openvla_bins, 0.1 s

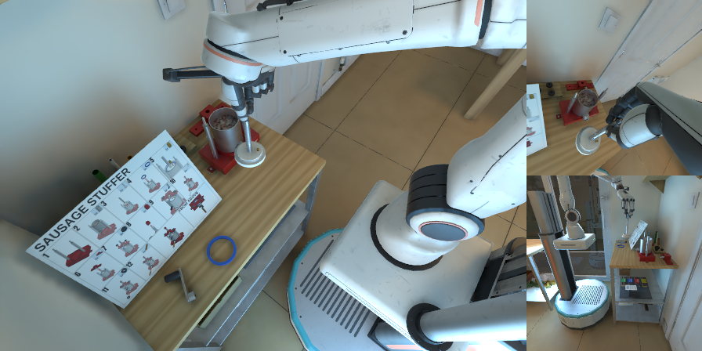R -47 -154 684, 5 54 84, 0 -84 54, 3, tips 22 56 175, 33 79 177, 8 83 178, -15 61 79, -31 59 72. Base. Camera 1614, -5 -51 -86

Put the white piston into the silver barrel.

119 112 130 129 117 107 0 128 128 128 128 128 128 128 128 128 128 128 128 128 128 128 128 128 128
